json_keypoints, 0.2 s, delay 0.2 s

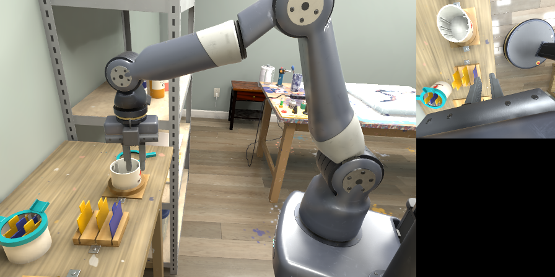R 526 152 170, 0 -1 -100, -86 -50 1, 20. Camera 194 591 536, 29 -83 -47, -93 -36 6
{"arm": {"points": [526.3, 152.6, 290.4, 543.0, 162.0, 170.3, 508.5, 141.9, 170.6]}}

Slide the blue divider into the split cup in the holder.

{"arm": {"points": [552.7, 209.9, 246.8, 571.1, 216.5, 126.7, 533.8, 202.1, 126.9]}}
